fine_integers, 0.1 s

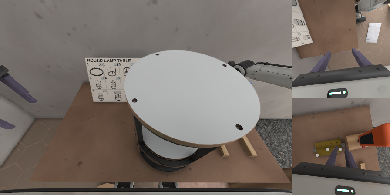R 604 -433 718, 27 -10 -96, -32 -95 1, 29. L 348 420 931, 0 0 -100, -100 4 0, 90. Base. Head 0 50. Camera 147 0 1244, 64 0 -77, 0 -100 0
60427,-43265,71822,30147,-5003,4355,2948,34761,42033,93136,21718,-22693,-79,8981,0,0,0,-10,8716

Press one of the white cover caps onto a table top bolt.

60729,-43294,68678,30233,-5060,4334,2948,34751,42042,93143,21714,-22686,-75,8981,-8,1,1,-3,8716
